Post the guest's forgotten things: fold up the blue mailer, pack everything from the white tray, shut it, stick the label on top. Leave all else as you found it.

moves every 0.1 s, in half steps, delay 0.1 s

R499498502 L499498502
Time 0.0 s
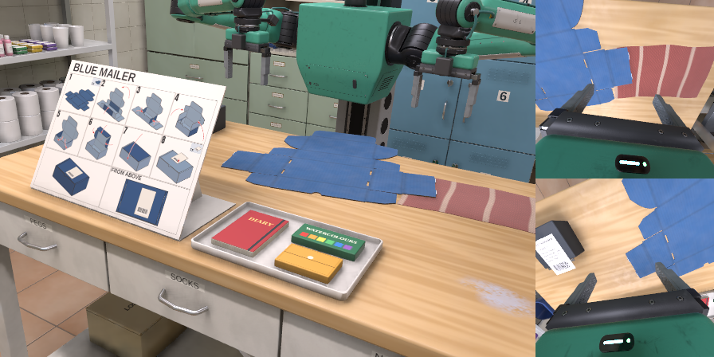C523 R487569581500600499581499441110e438527659 L600570524499600500581501441110e683529565

R499494502 L499494502
R499486504e501488498 L499484504e498484499
R501472504e501474498 L501470504e498470499
R501458504e501462498 L501458504e497460497
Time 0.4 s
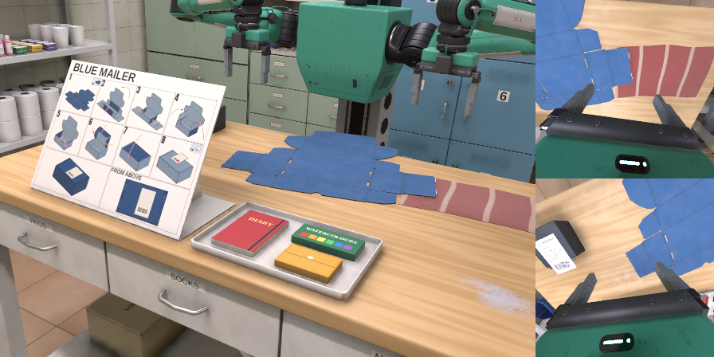C523 R487567581500600500581500441110e438526659 L600568524499600500581501441110e683528565

R499448502e501456498 L501448502e495454497
R499446502e503456497 L499446502e495452497
R499452502e501460498 L499452502e495456497
R501456502e501460498 L499456502e497456497
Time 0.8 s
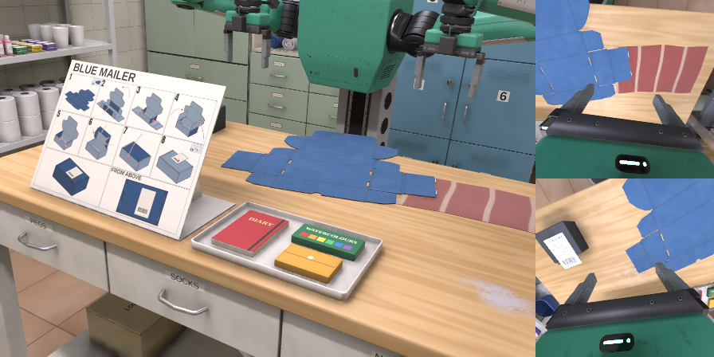C523 R487557581500600500581499441110e438517659 L600557524499600500581501441110e683519565

R501458502e501458498 L501456502e497454497
R499456504e501458498 L501454504e498454499
R499456504e501460498 L499456504e498456499
R499458502e501462498 L499456504e495458497
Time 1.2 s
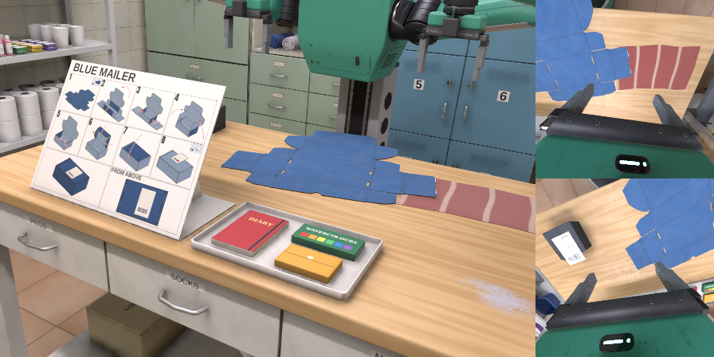C523 R487547581500600500581500441110e438508659 L600548524499600500581501441110e683510565

R499460502e501464498 L499458502e497460497
R499458502e501462498 L499458502e497458497
R501460504e501462498 L499458502e497456497
R501458504e501462498 L501458504e498456499
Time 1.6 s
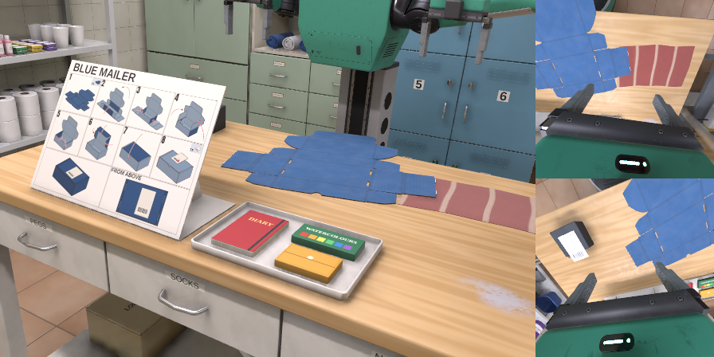C523 R487539581500600500581499441110e438499659 L600540524499600500581501441110e683501565

R499460504e501462498 L501458504e498458499
R499466502e499466498 L499466504e497462497
R499480502e499476498 L499480502e497470497
hold
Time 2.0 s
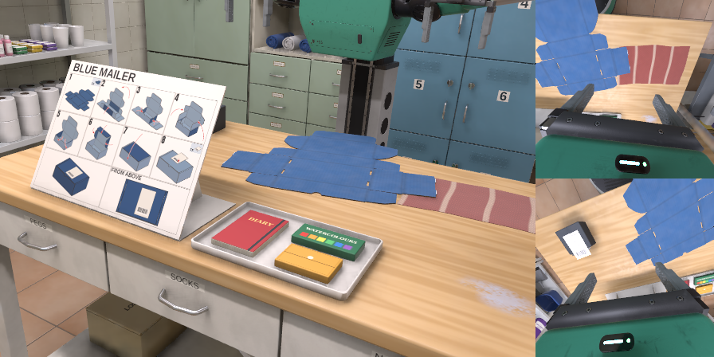C523 R487531581500600499581499441110e438491659 L600532524499600500581501441110e683493565

hold
hold
hold
hold
L499496504 B501500504
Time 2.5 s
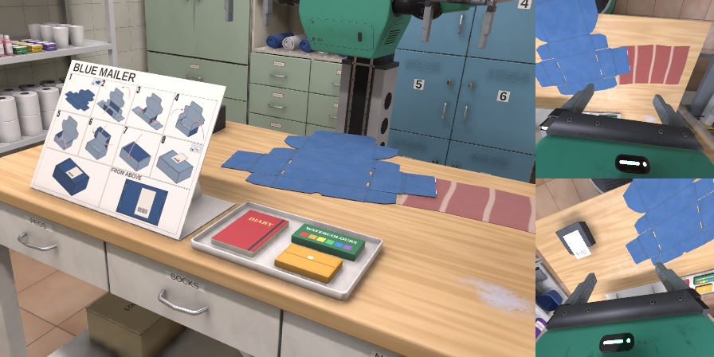C523 R487531581500600500581499441110e438490659 L600532524499600500581501441110e683491565

B505501517
B510503536
B514504550
B516504556
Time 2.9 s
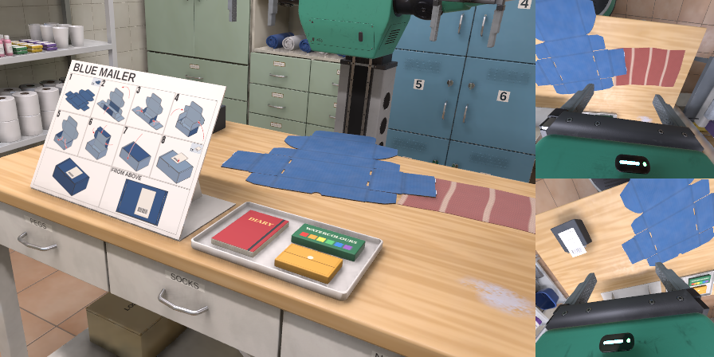C523 R491531575501600499583499445110e439489650 L607532524499600500584501445110e688491568

B514504552
B511503541
B506501522
hold
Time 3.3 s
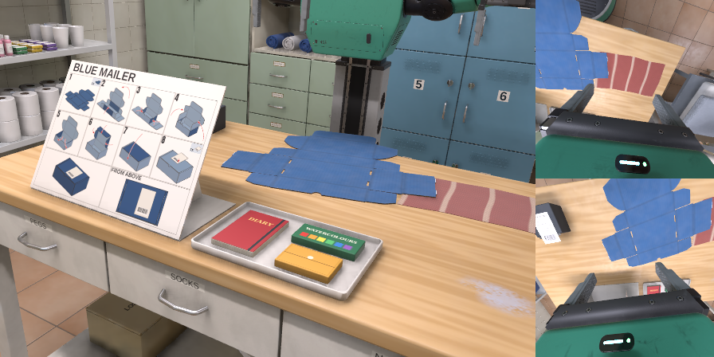C523 R508532556500600500591500458110e444489624 L631533523499600500591501458110e703491580

hold
hold
hold
L502500500
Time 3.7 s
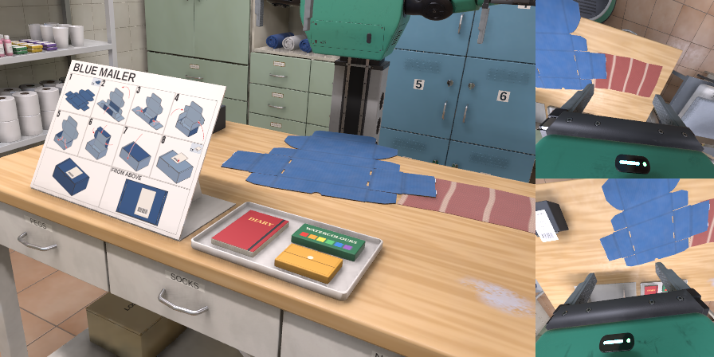C523 R509531556501600499591499459110e445489622 L631532524499600500591501459110e704491581

R498498502 E491511
E474531
E459549
E458550
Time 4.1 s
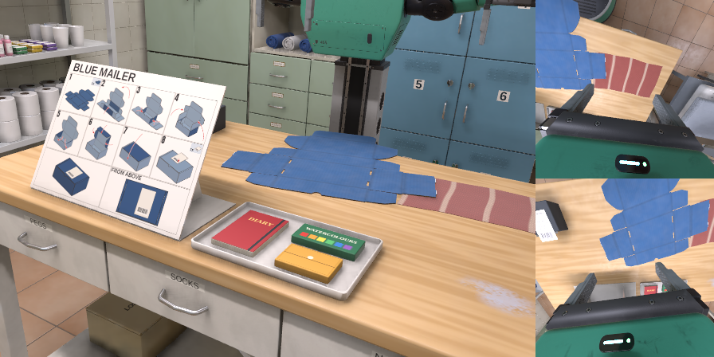C523 R509531556500600500591500459110e445489622 L632532524499600500591501459110e704491581

hold
hold
hold
hold
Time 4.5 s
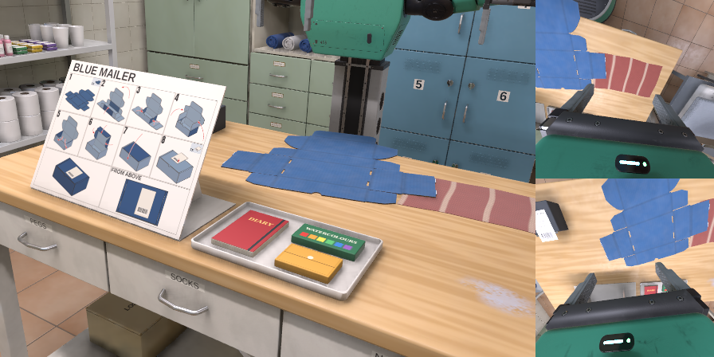C523 R509531556500600500591499459110e445489622 L632532524499600500591501459110e704491581

hold
hold
hold
R498512507500516500460 L492510508500516500460
R497526511500534500460 L485524512500534500460
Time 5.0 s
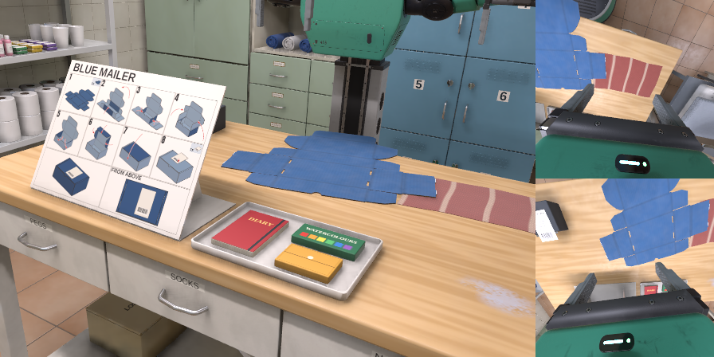C523 R509531556500600500591499458110e445489622 L632532524499600500591501458110e704491581

R495544518500554500460 L476542519500554500460
R493554521500568500460 L471552522500568500460
R494560522500574500460 L468558525500574500460e493502489
R493558521498574501460 L468558525500574500460e489508484
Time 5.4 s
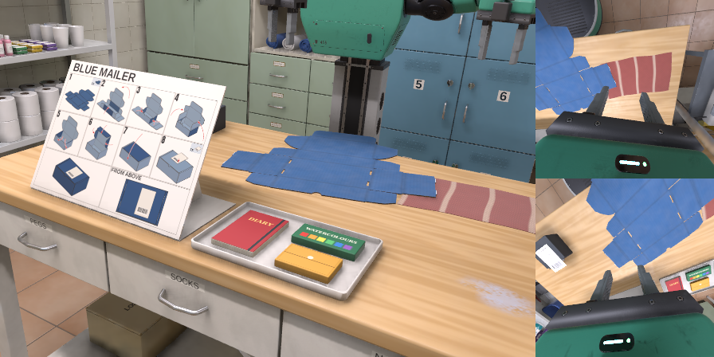C523 R508542559500600500565500424037e442493624 L626542527499600500566501425047e704493580

R494560522498576501471 L468558525500576500463e491520482
R496560522500576500500 L468560525501576502500e489514482
R496560522500576500500 L467560523501576502500
R494560522500576500500 L467558523500576500500
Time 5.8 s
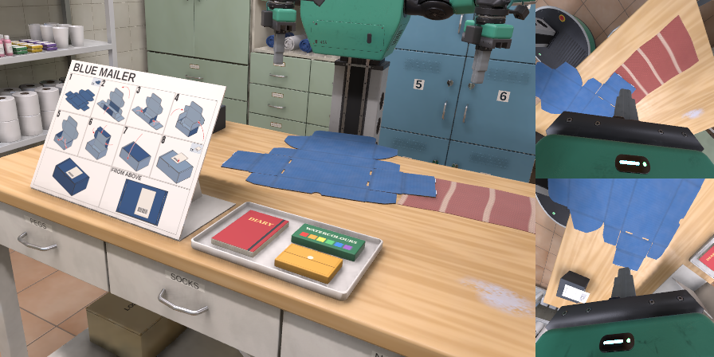C523 R507555563500600500516500401000e439497626 L620556532499600501516501401000e702496577

R494560522500576500500e489522507 L468558525498576501500
R493562521498578501500e491518506 L468558525499578502500
R494560522498576501500 L469558525501576502500
R494560522500576500500 L469560523500576500500
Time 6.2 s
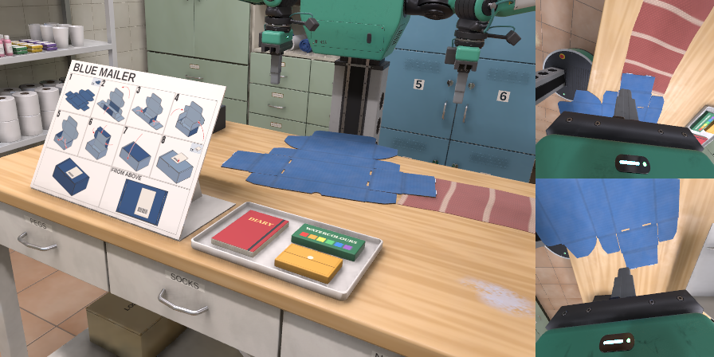C523 R506568567499600499461499408000e437501627 L613569537499600500461500408000e698497573

R494560522500576500500 L467560523500576500500
R493560521500576500500 L467556523500574500500
R493560521500578500500 L468558525500576500500
R496558522498576501500 L468558525499576502500
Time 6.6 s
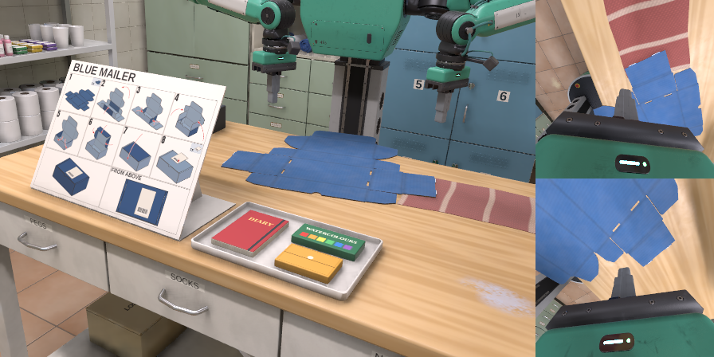C523 R505582571500600500417500444000e435508629 L606582541500600501418501443000e693500567

R494558522498574501500 L469558523499576502500
R494560522500576500500e494532508 L469558523500576500500
R495558520500574500500 L469556523500572500500
R495554518500568500500 L471552522500568500500
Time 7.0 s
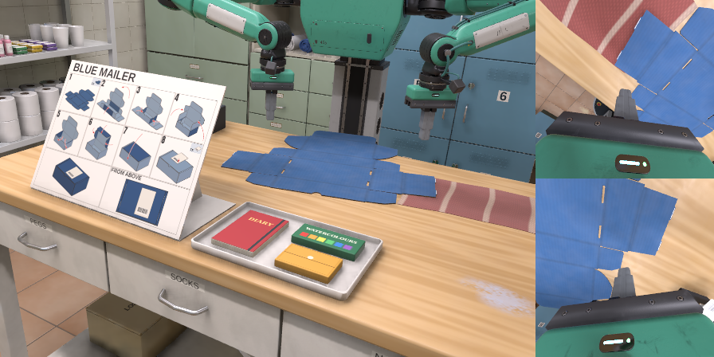C523 R504595575500600500400500496000e434515631 L600595546500600500400500496000e685503560

R496540516500550500500 L479538516501550502500
R497526511500534500500 L487524512499534502500
R499510504498516501500 L493510506498516501500e492514494
hold
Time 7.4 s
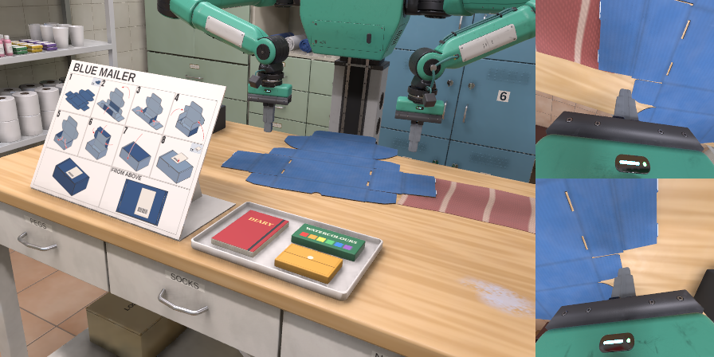C523 R503603577500600501404500529000e433521632 L596603549500600500404500529000e679506556

R501498502
R501498502500500500500
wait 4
R499496504 L499496504
hold
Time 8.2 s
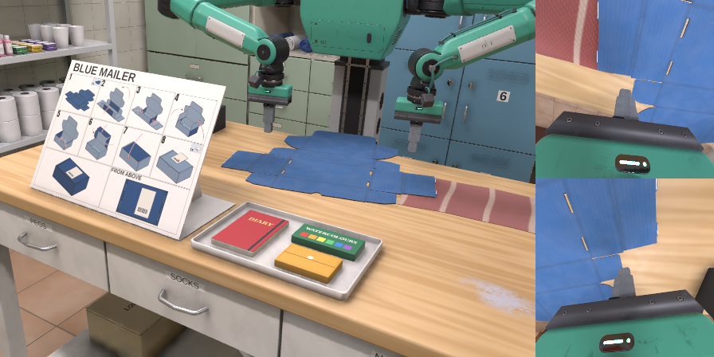C523 R503603577500600500404500529000e433521632 L596603548500600500404500529000e679507556

R499498504 L499496504
hold
hold
R494528502 L500526506
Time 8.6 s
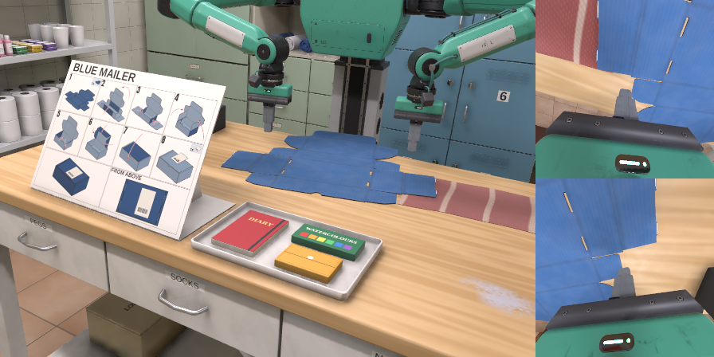C523 R503602577500600500404500529000e433521632 L596602549500600500404500529000e679507556

R490554501500498500500 L496554509500498500500
R487560499 L496560509
R490550501499498498500 L496548507500498500500
R494542502 L500540506
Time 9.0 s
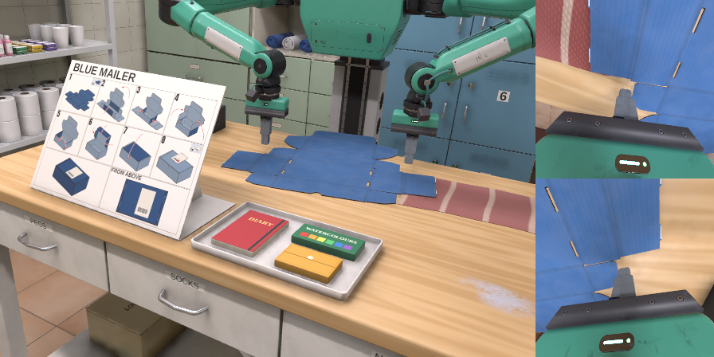C523 R501613577500600500404500528000e434526633 L595613550500600500404500529000e676512554

R497536505e507518496 L500536506
R501522502e508506492 L501522504
Re505504495
hold
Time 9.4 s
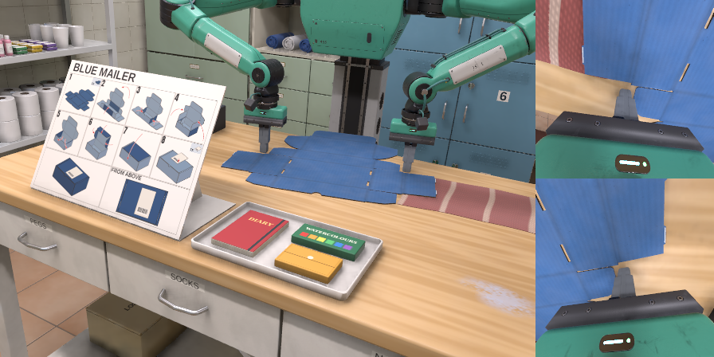C523 R501618577500600499404500528000e434529632 L595617550500600499404500528000e674515553

hold
hold
R506508492502498499500 L489506497500498500500
R509504487 L477504492
R500504492500500500500 L464502491501502502500
